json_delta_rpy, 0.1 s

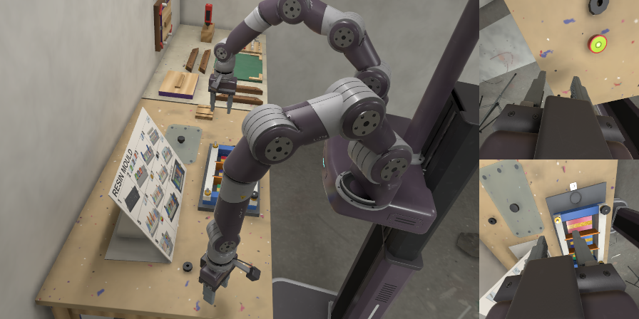R 524 -257 226, 0 -1 -100, -99 -14 0, 50. L 348 354 62, 1 0 -100, -33 -94 0, 49. Base. Camera 252 877 922, 12 -77 -62, -97 -24 11

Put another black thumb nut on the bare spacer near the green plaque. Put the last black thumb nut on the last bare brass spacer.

{"base": {"forward": 21.6, "left": -18.1, "turn_left": 1.4}}
